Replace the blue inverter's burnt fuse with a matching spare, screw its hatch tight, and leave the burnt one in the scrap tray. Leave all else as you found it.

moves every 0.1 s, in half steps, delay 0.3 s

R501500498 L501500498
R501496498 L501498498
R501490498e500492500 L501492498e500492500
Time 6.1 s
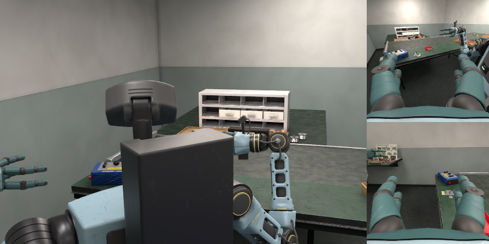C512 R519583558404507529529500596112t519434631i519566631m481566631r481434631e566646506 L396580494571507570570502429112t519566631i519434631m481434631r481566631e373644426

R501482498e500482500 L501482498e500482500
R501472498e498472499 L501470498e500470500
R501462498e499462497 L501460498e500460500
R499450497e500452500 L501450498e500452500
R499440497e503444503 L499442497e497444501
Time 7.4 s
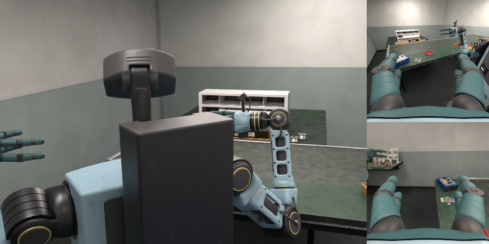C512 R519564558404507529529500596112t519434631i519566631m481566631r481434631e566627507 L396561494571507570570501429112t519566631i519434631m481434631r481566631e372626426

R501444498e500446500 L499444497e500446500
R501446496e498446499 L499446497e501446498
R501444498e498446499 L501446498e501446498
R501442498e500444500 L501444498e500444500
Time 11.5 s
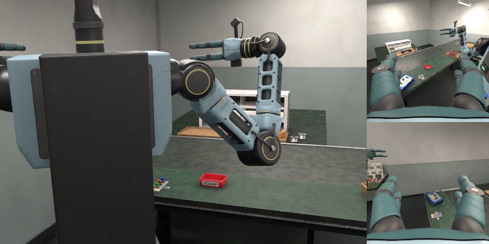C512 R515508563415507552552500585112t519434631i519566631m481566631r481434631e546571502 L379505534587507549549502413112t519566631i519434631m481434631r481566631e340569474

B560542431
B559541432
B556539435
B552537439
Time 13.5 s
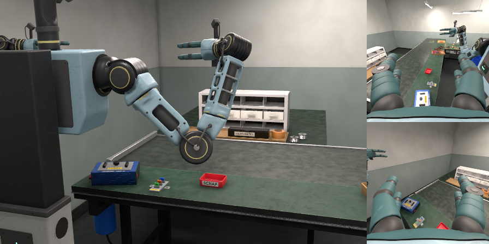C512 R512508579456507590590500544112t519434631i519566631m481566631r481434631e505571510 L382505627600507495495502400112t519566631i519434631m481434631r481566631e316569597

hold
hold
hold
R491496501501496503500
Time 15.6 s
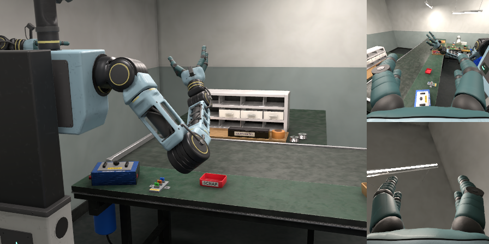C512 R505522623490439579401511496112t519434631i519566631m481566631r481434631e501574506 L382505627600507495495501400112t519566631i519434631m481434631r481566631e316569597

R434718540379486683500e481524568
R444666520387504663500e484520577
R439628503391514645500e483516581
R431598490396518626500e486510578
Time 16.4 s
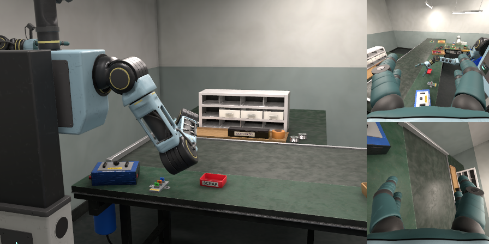C512 R484600643469553579542433561112t519434631i519566631m481566631r481434631e494581523 L382505627600507495495501400112t519566631i519434631m481434631r481566631e316569597

R487502489451520535500e490496545
R496498494466516524500
R501496496478510513500
R501498498
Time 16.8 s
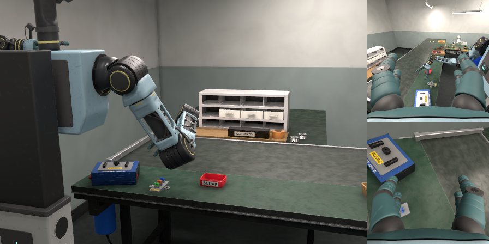C512 R476605639453568556567485573112t519434631i519566631m481566631r481434631e492581532 L382505627600507495495501400112t519566631i519434631m481434631r481566631e316569597

hold
hold
hold
hold
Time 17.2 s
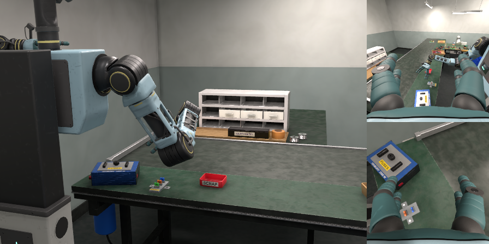C512 R476605639450571550571500570112t519434631i519566631m481566631r481434631e491580537 L381505627600507495495501400112t519566631i519434631m481434631r481566631e316569597

hold
R500498496
hold
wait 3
L501498496
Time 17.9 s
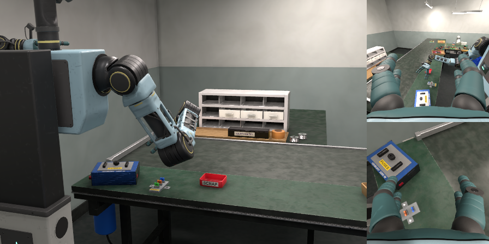C512 R476605639450571550571500570112t519434631i519566631m481566631r481434631e491580537 L382505627600507495495501400112t519566631i519434631m481434631r481566631e316569597

L506490489498506495500
R501498498 L512478479494514487500e501498503
L519462466487522478500e500498504
L524446458480532467500e499496504
L522430451470540459500e502496505
L517414453459548451500e504496508
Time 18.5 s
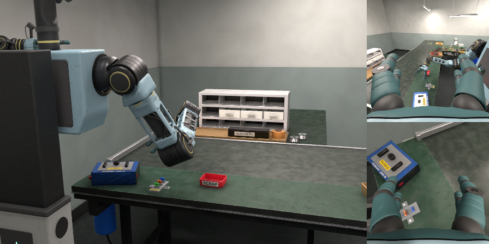C512 R476605639450571550571500570112t519434631i519566631m481566631r481434631e491580537 L383503625599503490490500400112t519566631i519434631m481434631r481566631e317569597

L509400463442552444500e504496508
L504392484423556442500e505496508
L498392516406558442500e505496508
L501404560385558447500e507496509
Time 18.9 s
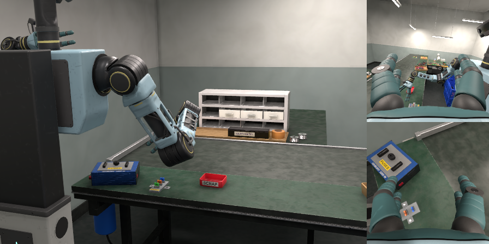C512 R476605639450571550571500570112t519434631i519566631m481566631r481434631e491580537 L386491617593477470467487407112t519566631i519434631m481434631r481566631e316569598

L515432610367558457500e508498507
L543478655348556472500e506498507
L581540684333556492500e506498507
L626616689321556513500e504498506
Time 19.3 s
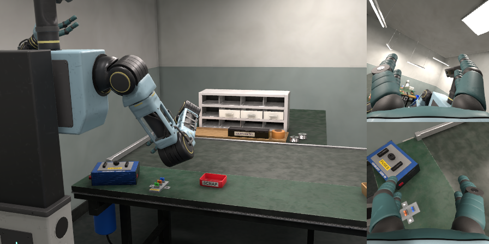C512 R476605639450571550571500570112t519434631i519566631m481566631r481434631e491580537 L386473621567433468432461438112t519566631i519434631m481434631r481566631e317567600

L665694665315558534500e502498505
L691770611315560555500e502496505
L700836535320564577500e504496506
L683868461340562599500e515498512
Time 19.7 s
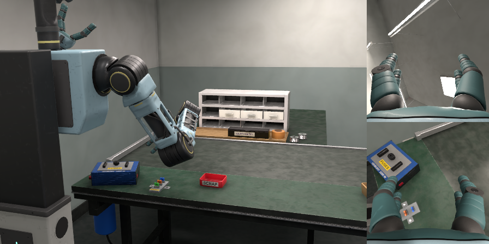C512 R476605639450571550571500570112t519434631i519566631m481566631r481434631e491581537 L399479652560423520420441514112t519566631i519434631m481434631r481566631e318567601

L643858419382554618500e535500521
L593814415437548630500e557500532
L549764437483546632500e577496539
L513718458510550628500e589492541
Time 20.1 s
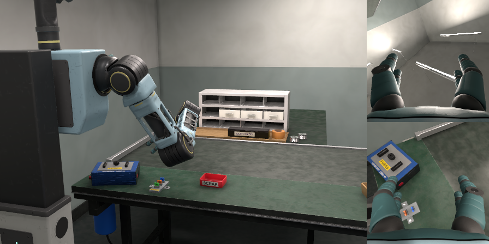C512 R476605639450571550571500570112t519434631i519566631m481566631r481434631e491580537 L432534660591490540459469586112t519566631i519434631m481434631r481566631e319567602

L486678469520552620500e592488538
L465642472518552613500e591486536
L452610474513552603500e587482530
L443580475510548593500e578480525
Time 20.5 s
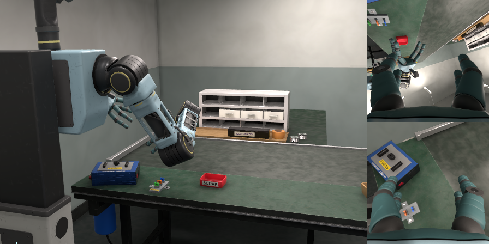C512 R476605639450571550571500570112t519434631i519566631m481566631r481434631e491580537 L440580649579559515507468594112t519566631i519434631m481434631r481566631e329567607

L442552479506544581500e570480519
L444532484504536570500e560482516
L451516488502530558500e551484512
L463508491500522545500e541486509
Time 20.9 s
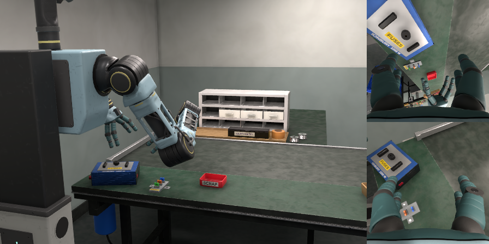C512 R476605639450571550571500570112t519434631i519566631m481566631r481434631e491580537 L432599645537593503550477584112t519566631i519434631m481434631r481566631e342565612

L473502492499514532500e530488507
Le518492502
L492498497499504508500
L496498499
